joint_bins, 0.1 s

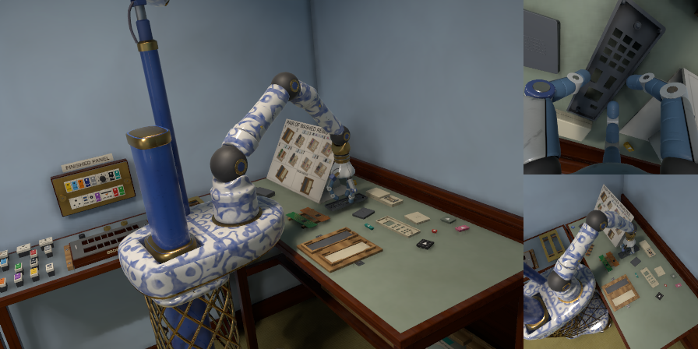R joints -15 53 -8 88 10 39 -82, 577 82 39, 0 0 -100, 11 99 0, 49, tips 0 -38 147, 24 18 145, -24 18 145. Torso joints 583. Base. Camera -507 -1152 760, 48 81 -34, 83 -54 -13

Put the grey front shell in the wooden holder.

128 125 128 130 128 129 128 62 128 128 128 128 128 128 128 128 128 128 128 128 128
